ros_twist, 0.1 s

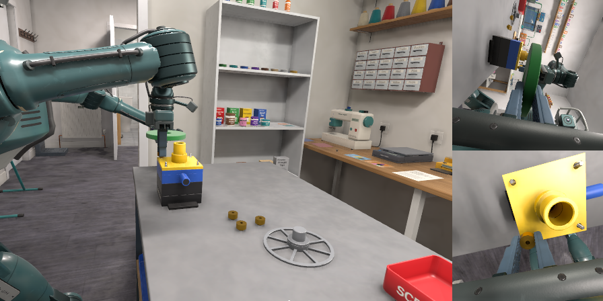R 425 58 130, 0 -1 -100, -15 -99 1, 23. L 504 303 140, -15 -99 1, 1 1 100, 16. Base. Camera 203 -714 323, 48 85 -22, 88 -48 6

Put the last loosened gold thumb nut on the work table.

right_twist: {linear: {x: 0.000, y: 0.000, z: 0.000}, angular: {x: -0.01, y: 0.03, z: 2.24}}
right_gripper: {position: 0.000}
left_twist: {linear: {x: 0.000, y: 0.000, z: 0.000}, angular: {x: 0.00, y: 0.00, z: 0.00}}
left_gripper: {position: 0.013}
cmd_vel: {linear: {x: 0.000, y: 0.000}, angular: {z: 0.00}}
